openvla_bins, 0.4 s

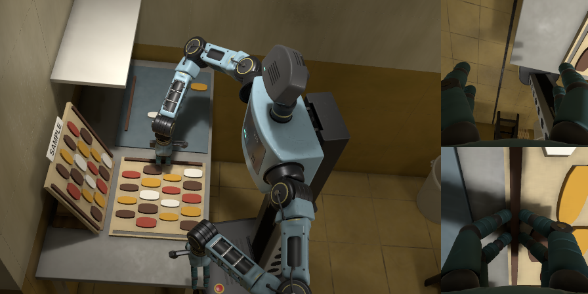R -225 52 1913, -10 58 81, 0 81 -58, 7, tips 19 -11 131, 19 13 131, -19 12 131, -19 -12 131. L -76 374 1526, -12 58 81, -20 -81 55, 112, tips 19 66 131, 19 -66 131, -19 -66 131, -19 66 131. Base. Camera 1628, 11 -58 -81

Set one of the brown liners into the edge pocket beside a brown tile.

128 129 129 128 126 129 23 128 121 130 128 138 131 128 137 131 128 119 131 128 128 128 128 128 128 255 128 128 128 128 128 128 128 128 128 128 128 128 128 128 128
